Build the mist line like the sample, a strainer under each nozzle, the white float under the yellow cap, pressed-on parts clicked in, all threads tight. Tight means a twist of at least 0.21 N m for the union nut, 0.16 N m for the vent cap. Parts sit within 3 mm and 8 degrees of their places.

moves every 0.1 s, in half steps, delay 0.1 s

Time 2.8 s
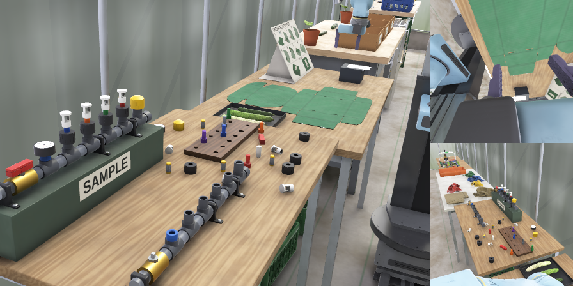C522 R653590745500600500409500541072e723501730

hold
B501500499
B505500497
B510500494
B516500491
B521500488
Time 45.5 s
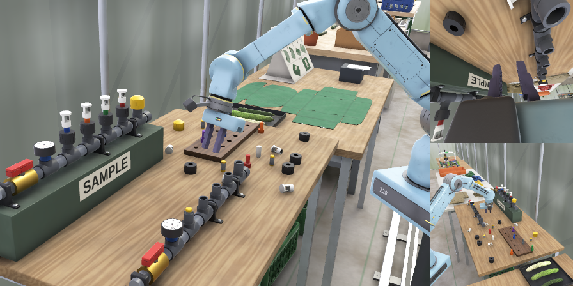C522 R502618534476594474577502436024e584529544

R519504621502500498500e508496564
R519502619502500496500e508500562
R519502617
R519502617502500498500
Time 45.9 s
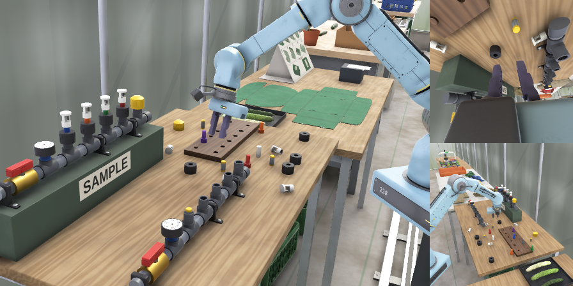C522 R507619560478594475577501436024e586528559

R519502619504500496500
R519502617
R519504617502500498500
R521506617502500498500
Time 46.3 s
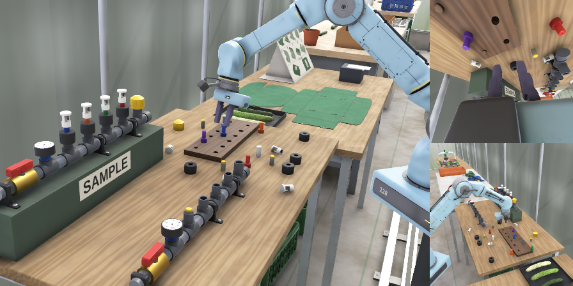C522 R512619590480595477577501436024e588532575

R518512609502500496500
R513520590
R511528570502500498500
R508528540
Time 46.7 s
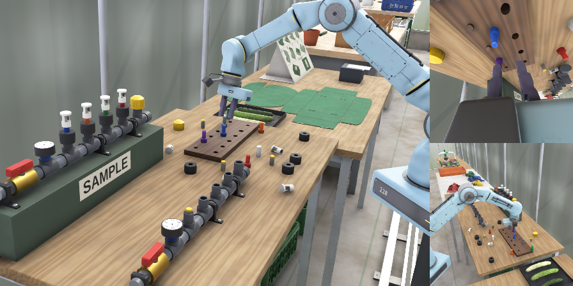C522 R515623609482596478577500437024e588536583

R503522514
R500512502
hold
R500500500
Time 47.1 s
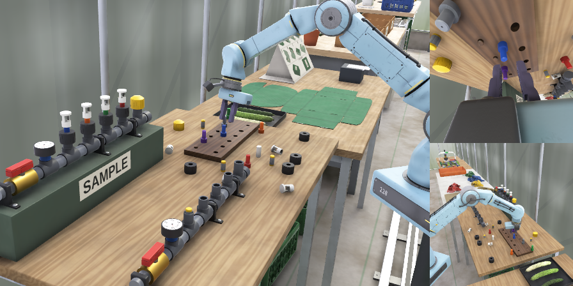C522 R516627612483596478577500437024e587540586

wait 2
R498508500
R494516500
R494526500e494514508
R496530498e494514508
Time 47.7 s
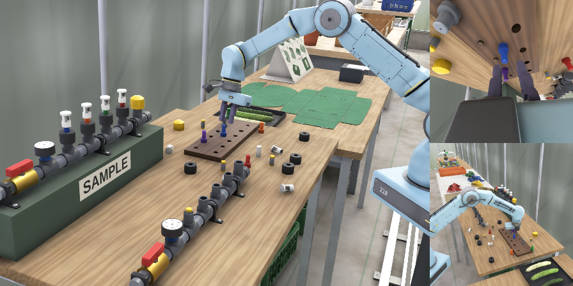C522 R515628612483596478577500437024e586541587

R500528496e494512504
R500518494e496506500
Re500502500
R500502500
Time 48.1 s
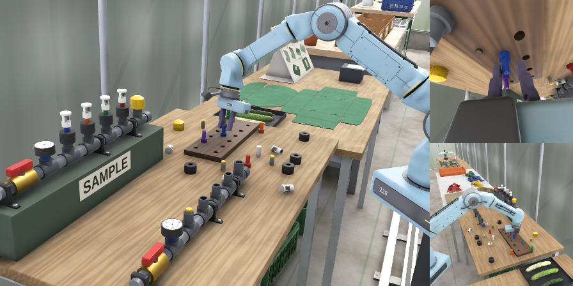C522 R515634611483596479577500437024e585543588

hold
hold
R500498500502500500485
hold
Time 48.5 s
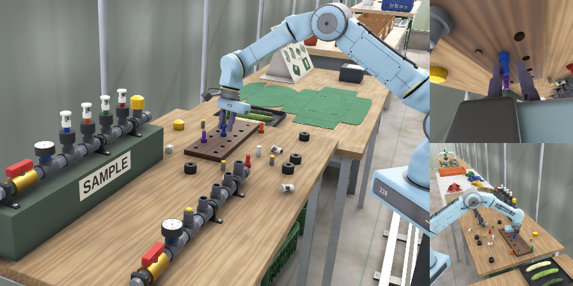C522 R515634611483596479577500437024e585544588

hold
hold
R500498500
R500488500
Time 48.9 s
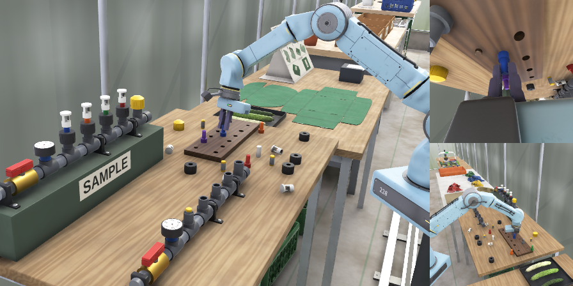C522 R515634611483596479577500437011e585543588

R498476494
R495466468
R492462436
R486466406
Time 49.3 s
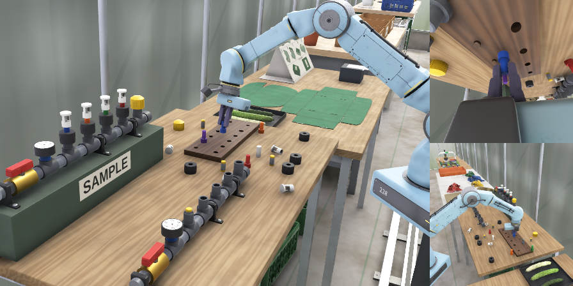C522 R514629609483596479577500437011e586540585

R484476391
R484482385
R483482383
R484484385e498480442
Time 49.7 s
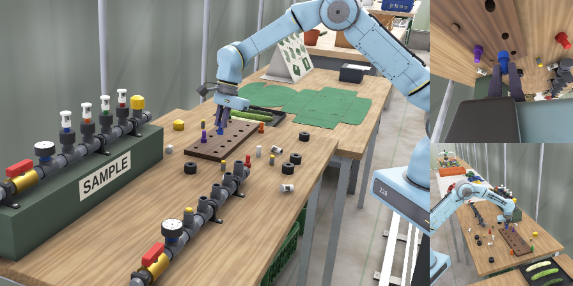C522 R511623586483596479577500437011e585533572

R484486385
R486486384
R484484385
R484484385
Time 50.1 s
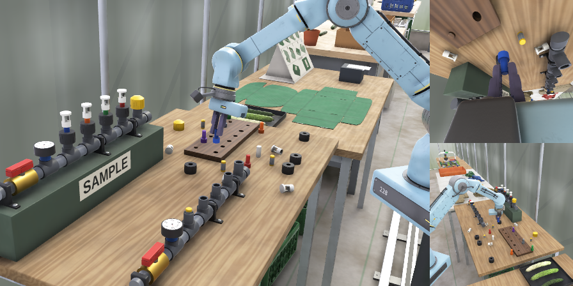C522 R507620560483596479577500437011e585530558

R484486385
R483484383
R484486385
R484486385
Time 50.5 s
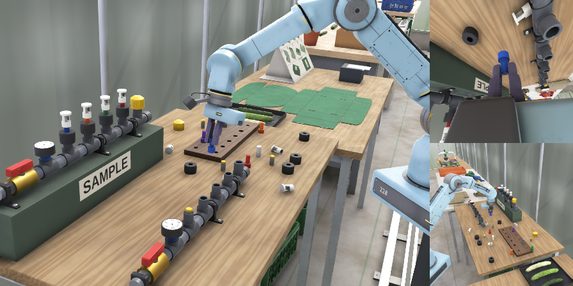C522 R503616535483596479577500437011e584529543

R484486385e494516444
R484484385
R484484385
R484484385
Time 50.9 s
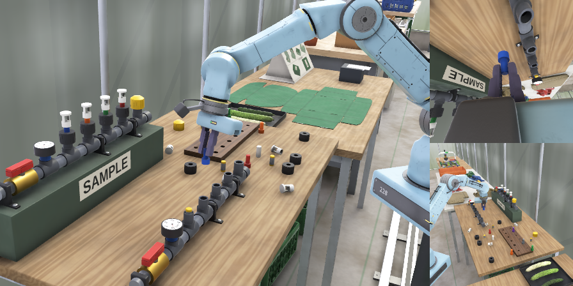C522 R499613509483596479577500436011e583533529

R484486385
R484490389
R484496395
R488506408
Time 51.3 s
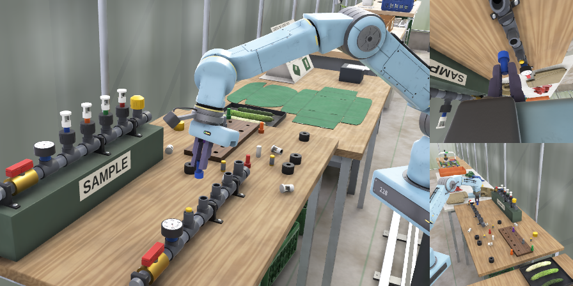C522 R495610484483596480577500436011e581541515

R491516430
R495520462
R497520484
R498512498498502500500
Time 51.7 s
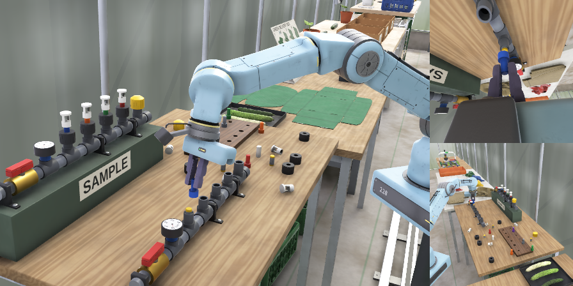C522 R493614468483596480577501436011e578552506

hold
hold
R500500500
hold
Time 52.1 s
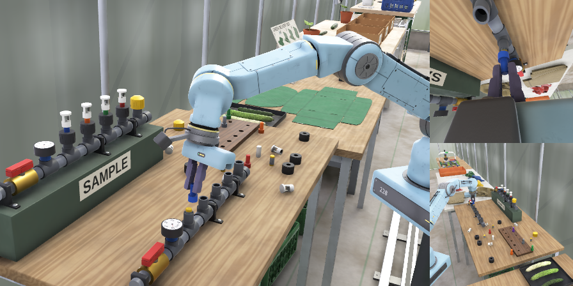C522 R493615468482596479577500436011e578552506

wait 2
R496504494
R492508490
R492510490502500500500
R496508492
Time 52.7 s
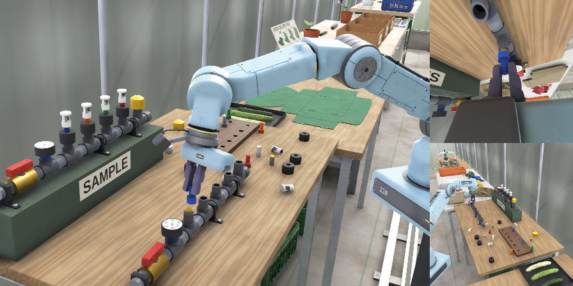C522 R492615467482596479577500436011e577554505

R498506494500500502500
R498508496
R498508498
R500510498
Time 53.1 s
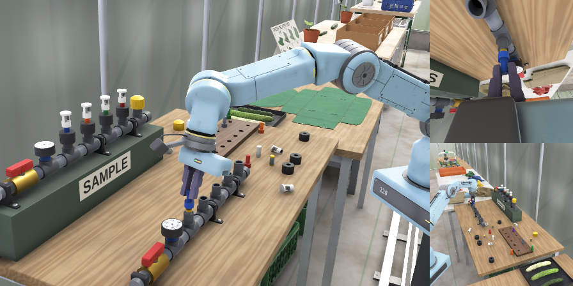C522 R491617466482596480577501436011e576556504

R500512500
R500514500
hold
hold
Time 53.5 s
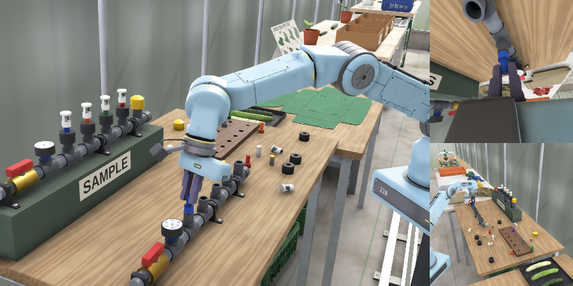C522 R491620465482596480577501436011e576557504

R500500500
hold
R500500500500500500534
hold
hold
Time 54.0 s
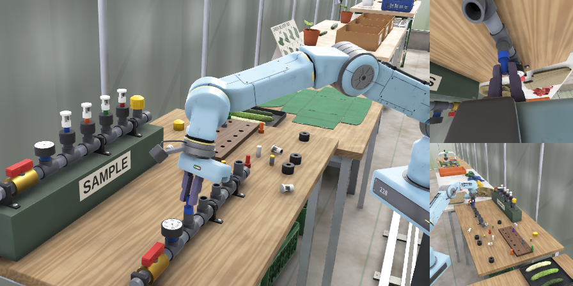C522 R491620465482596480577501436014e576557504

hold
hold
hold
R500498500
R498490502
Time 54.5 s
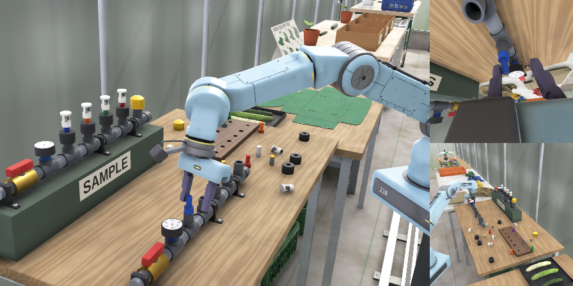C522 R491620465482596480577501436045e576557504

R496480506502498500500
R497468522506492502500
R498464544512482504500
R497480578520468507500
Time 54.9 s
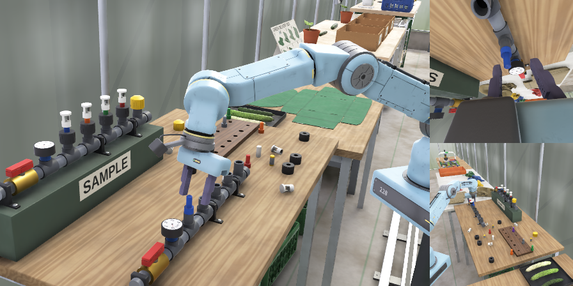C522 R491616467482596481578503438045e576556505

R494500602526456509500
R494512614530452507500
R494516614532452505500
R494518616534450503500e498478544
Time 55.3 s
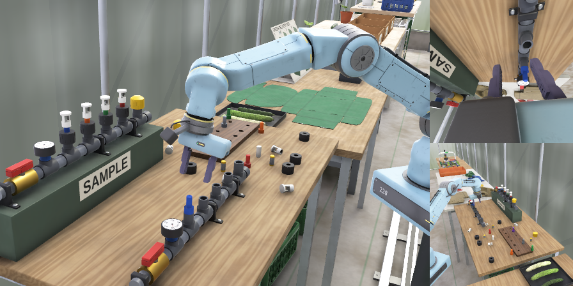C522 R490615491480598496594518471045e577547514

R496518616534450503500
R496516616534452499500
R496518612534452497500
R492520614534452495500
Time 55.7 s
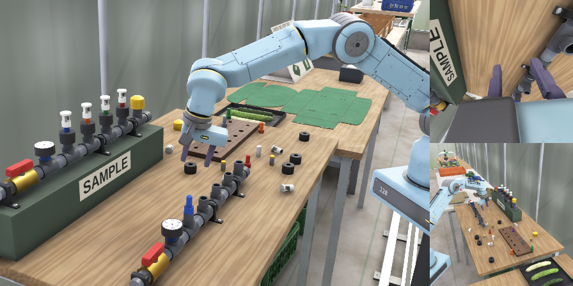C522 R489618514478597511597521508045e577544521

R494522614534454493500
R496528602530458491500
R497536590528464491500
R497544566520474493500
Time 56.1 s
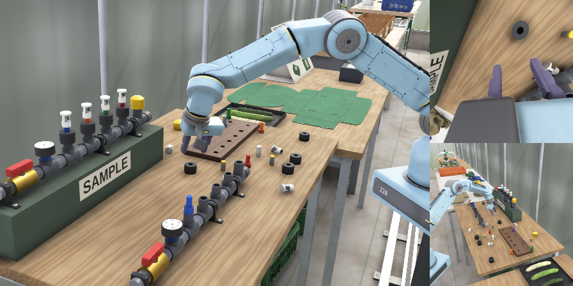C522 R488623538477594526589509545045e575544529

R498546540512484496500
R499538520508492498500
R500524508
R502512500
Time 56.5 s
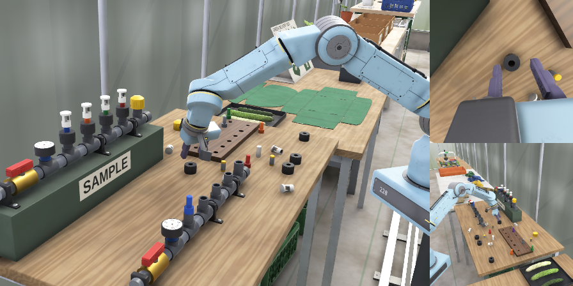C522 R488632548476591533581500558045e572548532

hold
hold
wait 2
R498506500
R496516498
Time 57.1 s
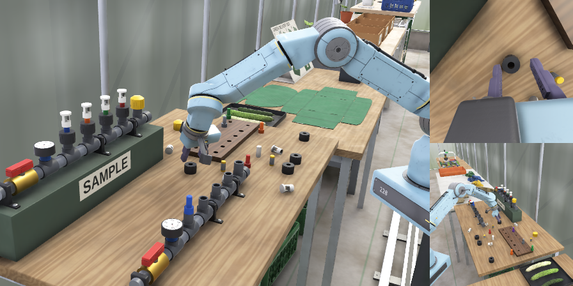C522 R488634548476591533581500558045e572548531

R496528498
R498532498
R500528500
R502518502
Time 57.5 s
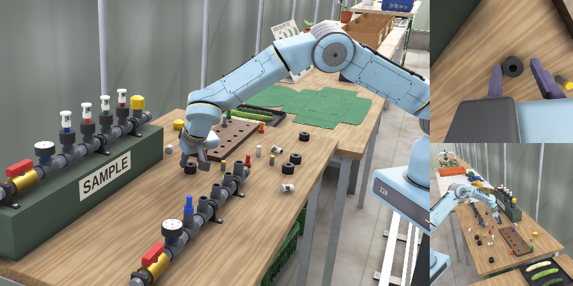C522 R487639548476591533581500558045e570552531

hold
hold
hold
R500500500500500500482
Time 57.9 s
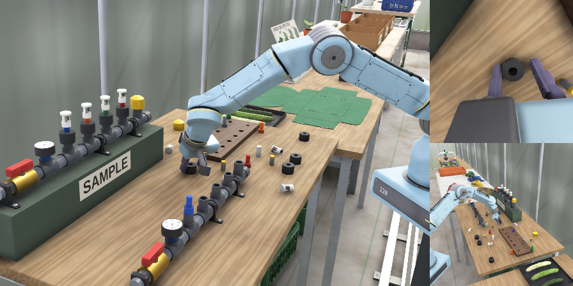C522 R488641548476591533581500558045e569553531

hold
hold
hold
hold
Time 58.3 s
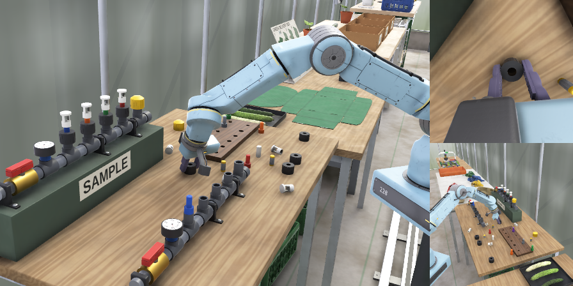C522 R488641548476591533581500558032e570553531

R500500500500500500493
R500494500500500500504
R500480500
R502458496500496500500
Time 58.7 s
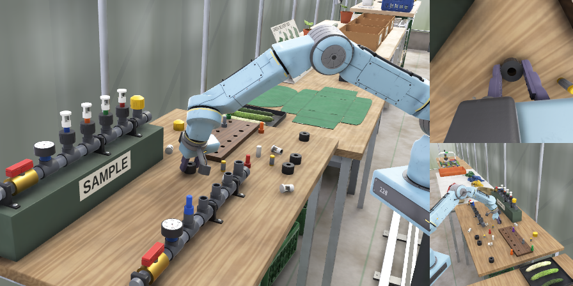C522 R488640548476591533581500558032e570552531

R502432488498490496500e519462515
R503414470498476490500e523458519
R506412446497458482500
R509428426495442478500
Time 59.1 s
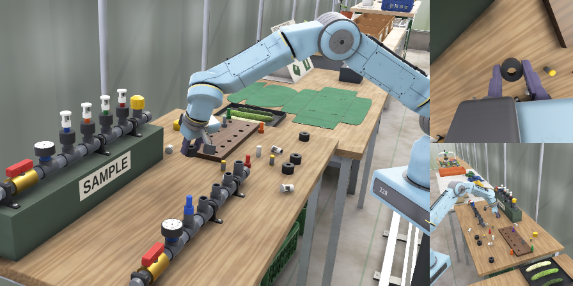C522 R488625544477593529572497569032e573545533

R509448418493432478500
R509470416491430480500
R509482412491428482500
R511486412489426486500
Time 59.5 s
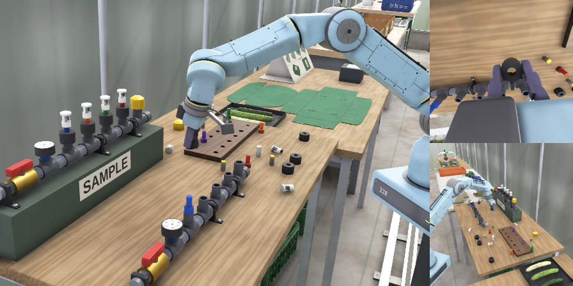C522 R490615525481597513528493596032e576541534

R511488414490428490500
R511488414488426492500
R509488412488426494500
R509486414486428499500
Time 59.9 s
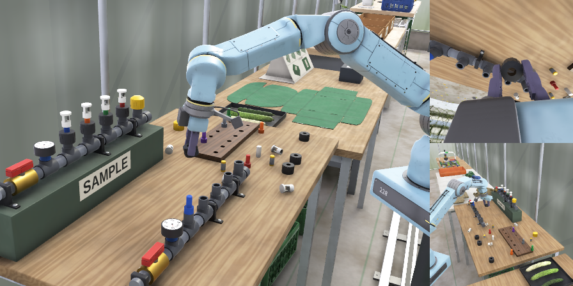C522 R492611503487599494466502594032e574544534

R511486412486426503500
R511486412484426507500
R511488414484428509500
R511490414482430511500
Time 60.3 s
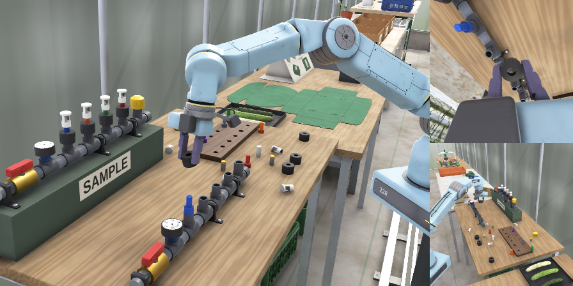C522 R494609486491597479425508566032e572548532

R509492414483430515500
R509500424483436515500
R508508436485448515500
R504514456488464510500
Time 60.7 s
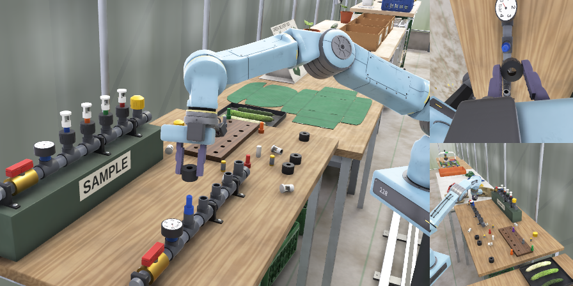C522 R496608467497592462401503517032e569556527

R503518476494482506500
R502516492498494502500
hold
hold
